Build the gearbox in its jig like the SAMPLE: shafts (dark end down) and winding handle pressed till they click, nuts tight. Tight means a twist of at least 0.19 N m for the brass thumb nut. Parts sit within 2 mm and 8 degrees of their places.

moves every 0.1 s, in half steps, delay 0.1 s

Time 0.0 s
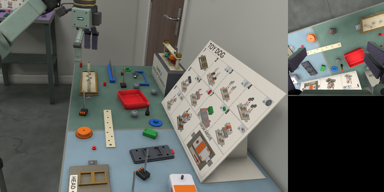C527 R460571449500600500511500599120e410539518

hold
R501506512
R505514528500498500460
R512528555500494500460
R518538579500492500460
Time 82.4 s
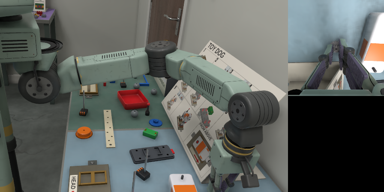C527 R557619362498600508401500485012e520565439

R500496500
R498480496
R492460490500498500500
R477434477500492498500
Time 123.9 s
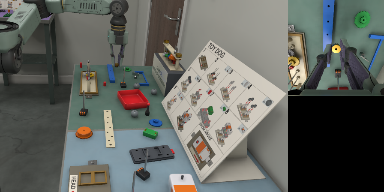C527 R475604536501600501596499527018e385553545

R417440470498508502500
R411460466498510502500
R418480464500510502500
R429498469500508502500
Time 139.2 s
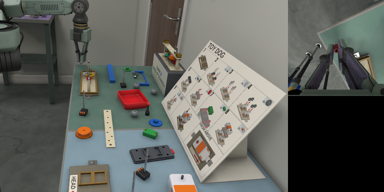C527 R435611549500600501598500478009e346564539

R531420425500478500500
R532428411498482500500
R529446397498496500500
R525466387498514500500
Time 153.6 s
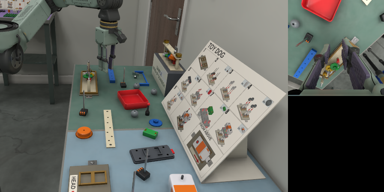C527 R478594482499600501438500421026e413546538

R578496417498472498500e608504455
R580496414498476498500e610512447
R580502412500480498500e603508439
R578514413500484498500
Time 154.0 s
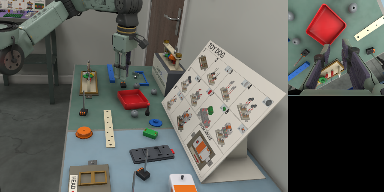C527 R495593464499600500456500410026e436547527

R582528420500486498500
R581540428500484498500
R573548439500484498500
R564552449498484498500
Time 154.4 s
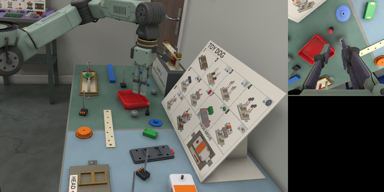C527 R512599447499600501467500406026e453549511

R552550462498488498500
R537546476500492498500
R521538487500494498500
R508526494
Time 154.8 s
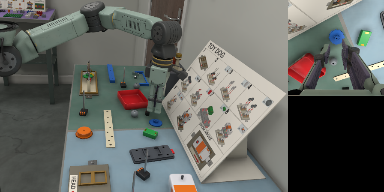C527 R522609440499600501475500403026e460554504

R504514500
R502504500500500498500
hold
hold
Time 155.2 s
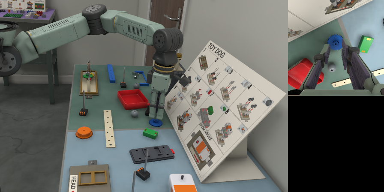C527 R523612439500600500476500403026e460555504

R500506502500490500500
R500512502500478500500
R500512500500470500500
R500512500500470500500
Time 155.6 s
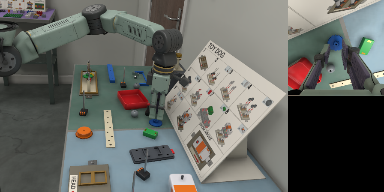C527 R523613439500600500486500401026e460555505

R500516502500476500500
R500520502500486500500
R500522500
R500518500500498500500
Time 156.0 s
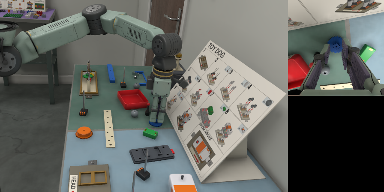C527 R523617440500600500501500400026e460556505

R500512500
R500504500500500500474
hold
hold
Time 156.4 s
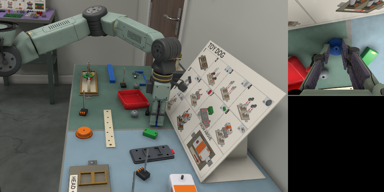C527 R523619440500600500502500400025e460556505

hold
hold
hold
hold
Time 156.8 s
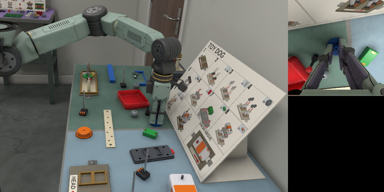C527 R523619440500600500502500400012e460556505

hold
R500496500
R498478502
R492456504500496500500
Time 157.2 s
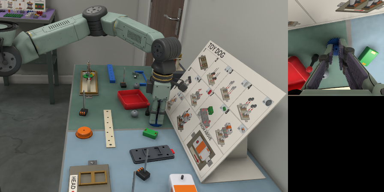C527 R523618440500600500502500400011e460555505

R475436513500486500500e479472515
R457426522500474500500e470484533
R439428531500466500500e458480544
R426434539500460502500e446472550
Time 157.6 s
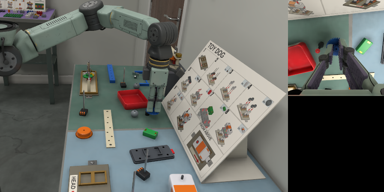C527 R516604443501600500515500401011e454550511

R420442544500456502500e445486556
R420450548500456502500e441490555
R419454554500454502500e430478553
R417456560500454504500
